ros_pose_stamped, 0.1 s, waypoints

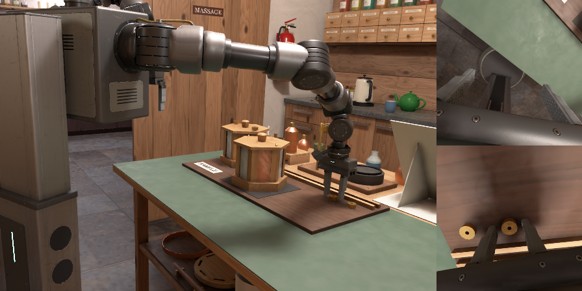R 515 -599 836, 0 0 -100, 33 94 0, 41. L 317 -3 1076, 0 0 -100, 0 -100 0, 110. Base. Camera -670 -883 1252, 83 50 -23, 52 -85 3
right_pose: {position: {x: 0.5153, y: -0.5992, z: 0.8364}, orientation: {x: 0.167, y: 0.986, z: 0.002, w: 0.000}}
right_gripper: {position: 0.0415}
left_pose: {position: {x: 0.3169, y: -0.0032, z: 1.0756}, orientation: {x: -1.000, y: -0.001, z: 0.000, w: 0.000}}
left_gripper: {position: 0.1100}
base: {forward: 0.0000, left: 0.0000, turn_left: 0.000}

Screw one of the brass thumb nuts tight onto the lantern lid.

right_pose: {position: {x: 0.5156, y: -0.5994, z: 0.8310}, orientation: {x: 0.169, y: 0.986, z: 0.001, w: 0.001}}
left_pose: {position: {x: 0.3169, y: -0.0023, z: 1.0757}, orientation: {x: -1.000, y: -0.001, z: 0.000, w: 0.000}}
